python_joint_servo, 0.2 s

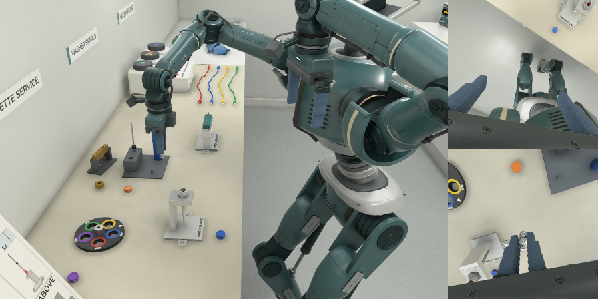R joints 111 31 -119 91 -72 73 -105, 502 -157 173, 0 -1 -100, -38 -92 1, 12. L joints 155 53 -103 124 -36 101 -108, 239 193 421, 0 0 -100, 0 -100 0, 110. Torso joints 398. Base. Camera 589 880 752, -22 -84 -49, -97 25 1
right.servo_j([1.939, 0.538, -2.073, 1.582, -1.252, 1.279, -1.830])
right.gripper.move(0.012)
left.servo_j([2.708, 0.930, -1.804, 2.168, -0.624, 1.771, -1.884])
left.gripper.move(0.110)
torso.move(0.398)
base.move(0.000, 0.000, 0.000)

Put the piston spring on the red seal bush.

right.servo_j([1.937, 0.417, -2.044, 1.574, -1.226, 1.271, -1.724])
right.gripper.move(0.010)
left.servo_j([2.708, 0.931, -1.804, 2.168, -0.624, 1.771, -1.885])
